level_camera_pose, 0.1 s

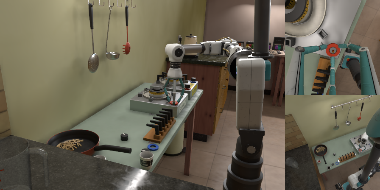R 188 494 1376, 1 100 0, 81 -1 -58, 44, tips 0 -26 198, 25 15 199, -25 15 199. Camera 1357, 0 31 95, 100 -1 0
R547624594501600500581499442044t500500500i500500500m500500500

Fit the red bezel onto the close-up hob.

R547624594501600500581499442029t500518495i476484491m522486492
